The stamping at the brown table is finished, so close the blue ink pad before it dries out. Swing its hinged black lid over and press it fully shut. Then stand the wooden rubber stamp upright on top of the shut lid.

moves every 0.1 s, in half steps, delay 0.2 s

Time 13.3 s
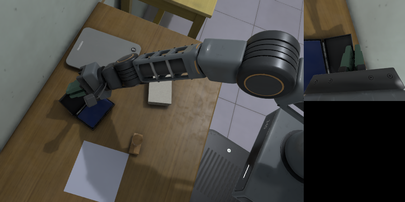C566 R464668325411544489454417531007e567589307

R496490505521502531500
R499494504513502520510
hold
hold
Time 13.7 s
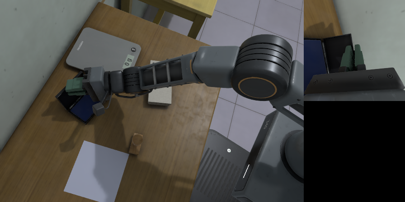C566 R463666326403522495478404516007e566593307

hold
R498500499497498495500
R498500499488498482500
R498498499479500469500
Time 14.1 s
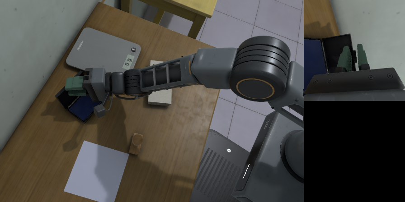C566 R463666327402520496480403514017e566593307

R498496499475500464500
R498498501473500462500
R499500504474500460500
R499500502475500462500
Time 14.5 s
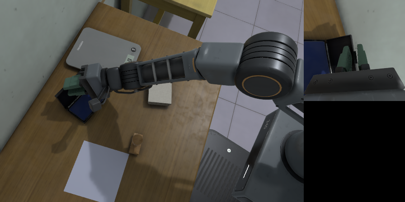C566 R463665326409540490459414528017e567589307

R498500501475500464500
R499502502475500464500
R499504502477500465500
R502502501481500470489
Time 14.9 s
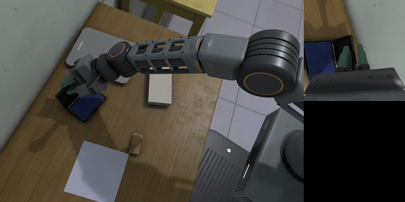C566 R462665327423561480437435543017e567591308

R502502501490500483500
hold
hold
hold
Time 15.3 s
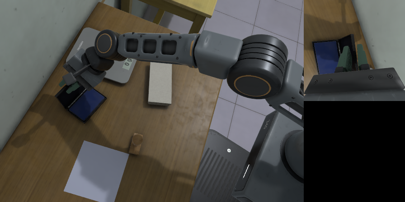C566 R462666327435571473427451549008e566595309

hold
hold
hold
R508496494508500515500
R516492488517500528500
